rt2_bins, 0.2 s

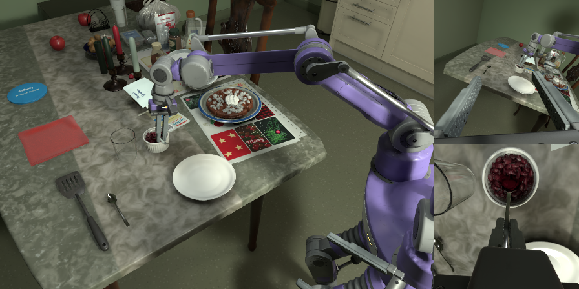R 671 -151 82, 11 11 -99, -84 -51 -15, 8. L 227 366 314, 81 -57 -12, -49 -78 39, 80. Camera 337 696 845, 13 -74 -67, -99 -17 0

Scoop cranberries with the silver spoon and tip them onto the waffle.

0 126 131 123 110 116 128 255 128 128 128 128 128 128 0
